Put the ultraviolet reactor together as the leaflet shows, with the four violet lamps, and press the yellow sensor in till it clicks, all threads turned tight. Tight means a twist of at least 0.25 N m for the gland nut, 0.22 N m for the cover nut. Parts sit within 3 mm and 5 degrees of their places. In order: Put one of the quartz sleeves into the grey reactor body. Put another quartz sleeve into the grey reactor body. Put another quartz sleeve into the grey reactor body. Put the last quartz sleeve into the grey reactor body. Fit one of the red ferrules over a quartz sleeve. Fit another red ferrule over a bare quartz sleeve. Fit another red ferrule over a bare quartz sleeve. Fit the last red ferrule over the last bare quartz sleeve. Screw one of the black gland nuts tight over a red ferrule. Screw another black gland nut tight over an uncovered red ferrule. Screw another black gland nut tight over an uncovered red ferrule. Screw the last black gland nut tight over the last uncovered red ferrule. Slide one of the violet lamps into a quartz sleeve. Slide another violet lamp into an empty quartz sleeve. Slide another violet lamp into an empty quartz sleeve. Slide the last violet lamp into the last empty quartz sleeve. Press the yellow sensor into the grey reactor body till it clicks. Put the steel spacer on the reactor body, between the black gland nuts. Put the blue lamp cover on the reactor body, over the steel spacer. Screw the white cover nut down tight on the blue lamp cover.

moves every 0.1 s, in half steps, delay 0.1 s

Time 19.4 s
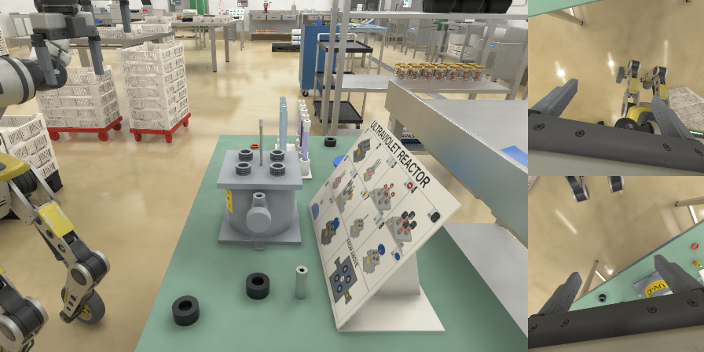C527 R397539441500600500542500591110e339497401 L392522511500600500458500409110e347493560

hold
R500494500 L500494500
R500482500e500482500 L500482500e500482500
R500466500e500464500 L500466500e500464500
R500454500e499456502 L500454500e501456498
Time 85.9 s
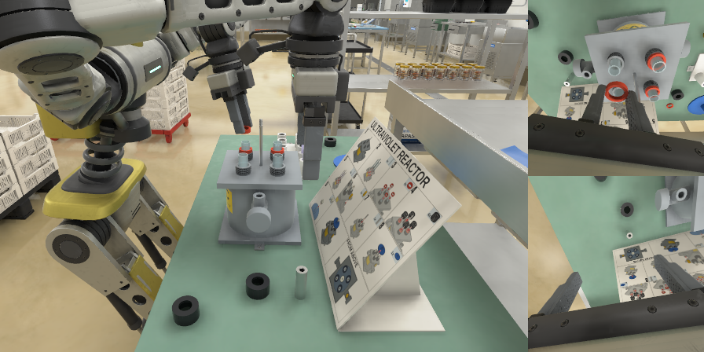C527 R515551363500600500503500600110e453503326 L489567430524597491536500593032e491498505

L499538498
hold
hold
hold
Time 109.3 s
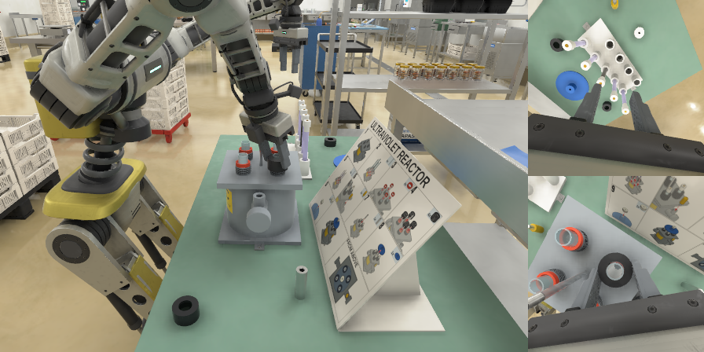C527 R508583429525594524570500428046e477491358 L520551535500600500438500578044e457517564

hold
R502500501499464502511e511552455
R502500501499428502500e518596426
R501502496500414500500
R501500498501412498500
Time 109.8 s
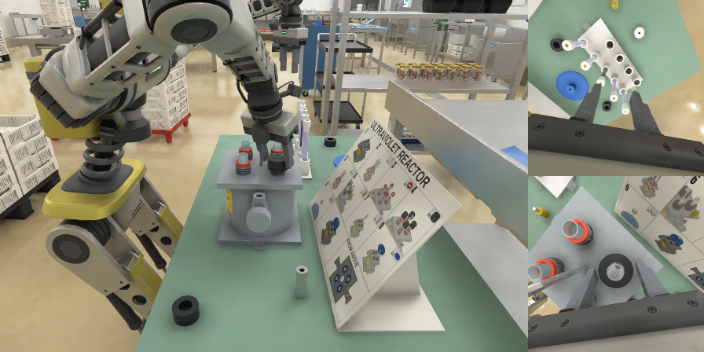C527 R508583429517594529586500449057e480502350 L520551535500600500438500578044e457518564

R499500502501410498500
R502500501500406500500
R502500501500398500500
R499500502500392500500
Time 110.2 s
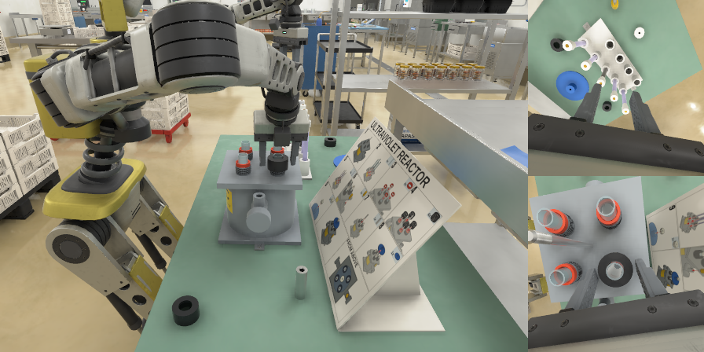C527 R508583429498594534600500506057e483513347 L520551535500600500438500578044e457518564

R499502502500388500500e534524548
R502502501500384500500
R502500501500384500500
R499500502502384501500e528512567
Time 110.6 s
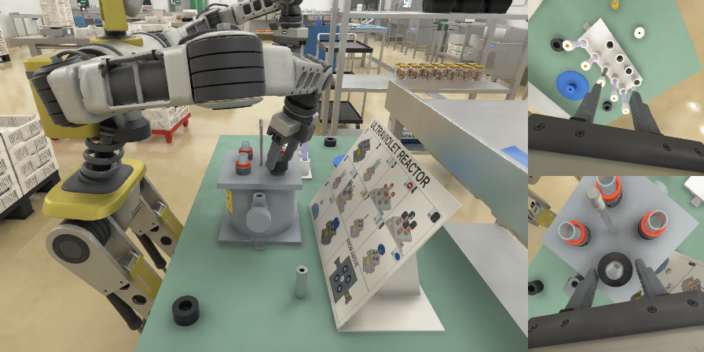C527 R508583429471594518554501584057e490520357 L520551535500600500438500578044e457517564

R499500502502384501500
R500502500501384498500
R500500500501384498500e511494553
R500500500500410500500
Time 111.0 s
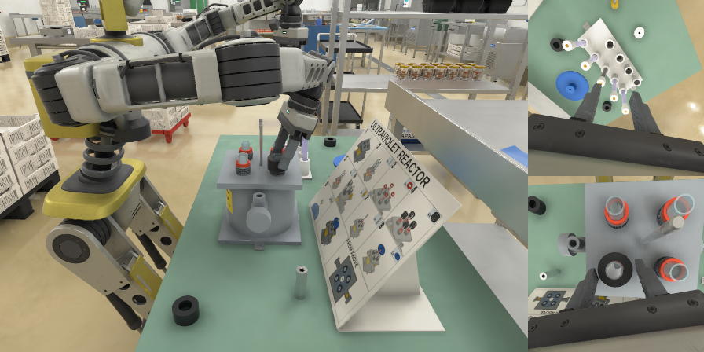C527 R508583429467594490469500595057e495522371 L520551535500600500438500578044e457517564

R500500500500458500500
R500500500500490500500
hold
hold
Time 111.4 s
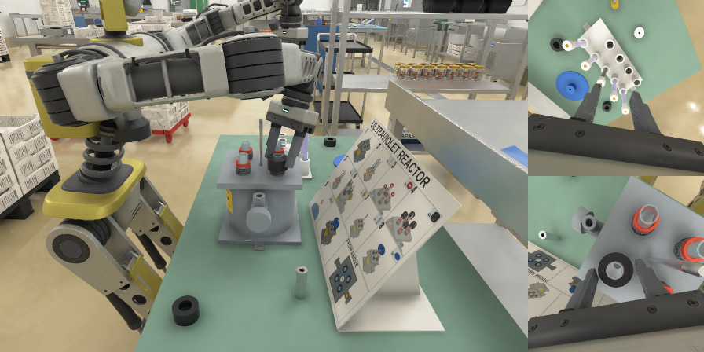C527 R508583429474594477433500575057e496521376 L520551535500600500438500578044e457517564

R500500500500550500460
R501500498500598500460
R501502498500616500460e487498446
R501502498500616500490
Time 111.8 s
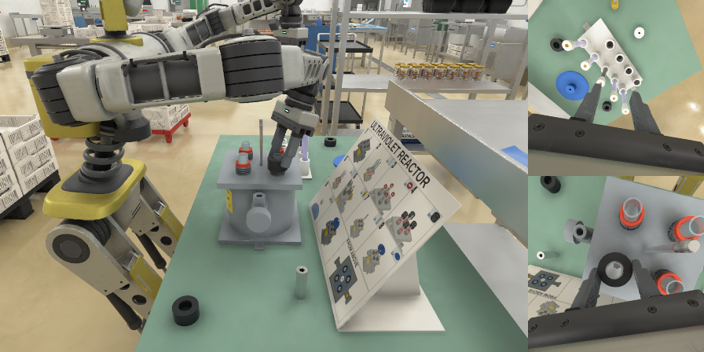C527 R508583430469594485455500589047e495522371 L520551535500600500438500578044e457517564

R500502500500616500490
R500502500500616500490
R500502500500616500500e467480436
R500502500498614499500
